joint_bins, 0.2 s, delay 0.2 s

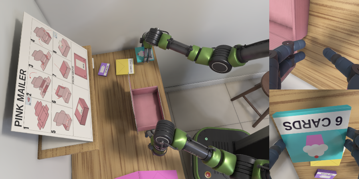R joints 21 31 63 -30 -65 -115, 671 -482 901, 17 5 -98, -25 97 1, 99, tips 0 -58 145, 12 59 147, -12 59 147. L joints -18 18 92 -19 -110 -57, 601 59 949, 31 -33 -89, -25 87 -42, 30, tips 0 24 145, 12 -23 147, -12 -23 146. Torso joints 699. Base. Camera 603 267 1966, 9 -42 -90, -99 -10 -5

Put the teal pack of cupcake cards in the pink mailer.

115 117 148 124 111 131 171 128 128 128 128 128 128 128 128 128 128 128 128 128 128 128 61 128 128 128 128 128 128 128 128 128 128 128 128 128
